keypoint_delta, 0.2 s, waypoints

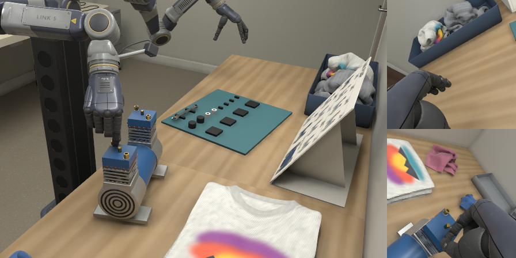R -148 435 723, 1 100 0, 17 0 -99, 0, tips 20 41 123, 17 54 125, 7 45 63, -10 43 56, -22 42 51. L 171 451 1583, 0 100 0, -99 0 15, 96, tips 15 12 123, 21 -106 124, 4 -106 125, -13 -107 122, -28 -104 102. Base. Camera 1425, 2 49 87, 100 -5 0

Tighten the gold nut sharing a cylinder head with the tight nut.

R498500499503501501495501500t501523489i504476488m500500500r500500500l501499501 L500500500 B500500500
